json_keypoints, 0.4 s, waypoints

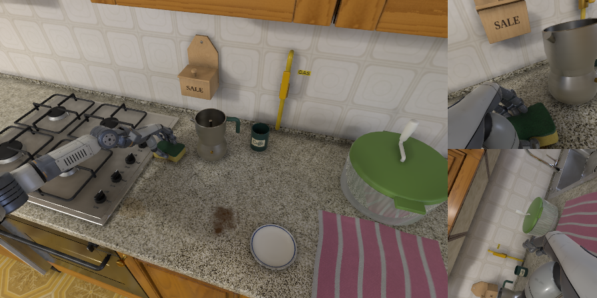R 515 -83 264, 12 98 17, 97 -8 -22, 96, tips 15 -12 123, 21 106 124, 4 106 125, -13 107 122, -28 104 102. L 487 569 31, 46 -19 -87, -73 -63 -25, 44, tips 17 -16 125, 21 -74 125, 4 -77 126, -13 -75 122, -28 -73 109. Camera 373 -79 649, 32 63 -71, 89 -46 -1
{"right": {"points": [501.0, -200.8, 243.5, 458.9, -78.9, 277.3, 571.6, -88.0, 251.3], "thumb": [14.9, -12.0, 123.1], "index": [21.1, 105.6, 124.2], "middle": [3.9, 106.3, 125.3], "ring": [-12.6, 106.7, 121.6], "little": [-28.2, 104.3, 102.2]}, "left": {"points": [431.9, 591.0, 134.7, 463.7, 548.2, 22.5, 510.7, 589.0, 38.6], "thumb": [17.4, -15.9, 124.8], "index": [20.9, -73.7, 125.5], "middle": [3.6, -76.7, 125.6], "ring": [-13.1, -75.4, 122.0], "little": [-27.7, -72.8, 109.4]}}

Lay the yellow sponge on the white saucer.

{"right": {"points": [501.1, -200.7, 243.4, 459.0, -78.9, 277.2, 571.7, -87.9, 251.3]}, "left": {"points": [422.8, 580.7, 132.5, 460.2, 543.0, 22.1, 496.1, 574.4, 34.5], "thumb": [15.1, -21.7, 124.9], "index": [20.9, -74.2, 125.5], "middle": [3.8, -75.9, 124.8], "ring": [-12.8, -73.9, 121.8], "little": [-27.0, -71.8, 109.3]}}
